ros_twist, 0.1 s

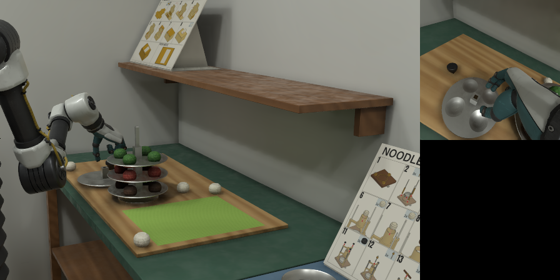R 499 -353 102, 28 16 -95, 51 -86 0, 42, tips 15 19 125, 24 75 125, 6 75 125, -10 40 66, -21 39 59. Base. Camera -1231 -612 540, 98 -4 -22, -4 -100 1

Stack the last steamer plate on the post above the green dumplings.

twist: {linear: {x: 0.073, y: 0.027, z: -0.048}, angular: {x: 0.17, y: -0.34, z: -0.35}}
gripper: {position: 0.042}
thumb: {thumb_x: 0.000, thumb_y: 0.000, thumb_z: 0.000}
index: {index_x: 0.000, index_y: 0.000, index_z: 0.000}
middle: {middle_x: 0.000, middle_y: 0.000, middle_z: 0.000}
ring: {ring_x: 0.000, ring_y: 0.000, ring_z: 0.000}
little: {little_x: 0.000, little_y: 0.000, little_z: 0.000}
cmd_vel: {linear: {x: 0.000, y: 0.000}, angular: {z: 0.00}}
